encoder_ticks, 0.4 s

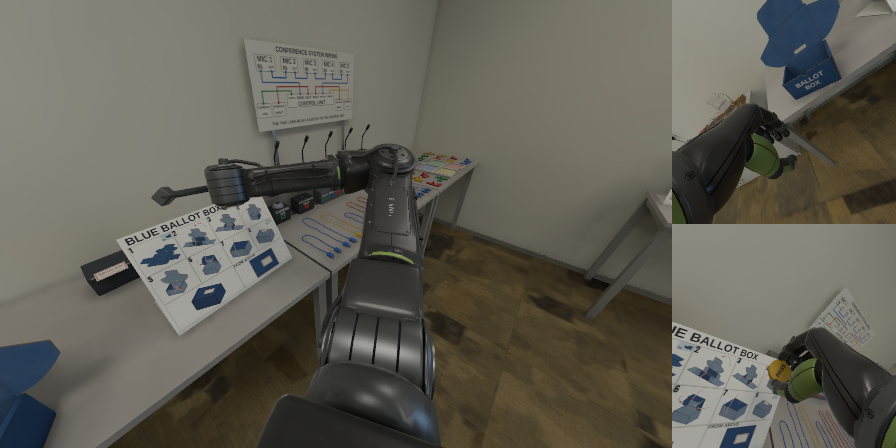R joints -4 106 11 119 35 -75 88, 479 -517 346, 42 -40 -82, 58 -58 58, 32, tips 15 23 124, 21 70 125, 4 70 125, -12 64 122, -28 66 109. L joints 17 48 -5 126 54 -77 9, 453 254 149, 18 -7 -98, -89 42 -19, 31, tips 15 -24 124, 21 -70 125, 4 -71 125, -13 -71 122, -28 -73 109. Torso joints 362. Base. Head -74 32. Camera 44 -87 594, 24 -82 -52, -96 -28 0
2001,3256,2174,3402,2449,1192,3047,32,15,23,124,21,70,125,4,70,125,-12,64,122,-28,66,109,2246,2597,1992,3480,2665,1169,2147,31,15,-24,124,21,-70,125,4,-71,125,-13,-71,122,-28,-73,109,362,0,0,2048,1208,2407

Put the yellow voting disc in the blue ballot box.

1999,3257,2174,3401,2449,1192,3048,17,16,36,122,21,61,123,5,65,124,-12,65,122,-28,66,109,2247,2597,1991,3480,2664,1169,2147,31,15,-25,124,21,-70,125,4,-70,125,-13,-71,122,-27,-73,109,362,75,104,1917,1208,2407
